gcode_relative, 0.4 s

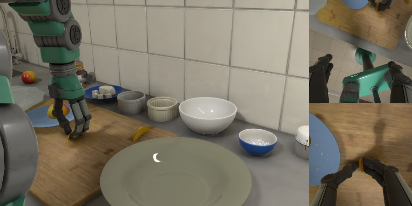R 604 -188 36, 0 0 -100, -54 -84 0, 15, tips 0 -16 145, 12 15 147, -12 15 146. L 435 -31 250, 0 0 -100, -40 -91 0, 126, tips 0 75 145, 12 -74 147, -12 -74 147. Camera -93 -395 377, 93 -1 -37, -2 -100 -3

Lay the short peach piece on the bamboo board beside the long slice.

T1 G91 G1 X-0.1 Y-0.2 Z-0.6 A0.0 B0.0 C0.0 S5.2
T1 M100 (thumb) 0.0 5.3 0.0
T1 M100 (index) 0.0 -4.7 0.0
T1 M100 (middle) 0.0 -4.1 0.0
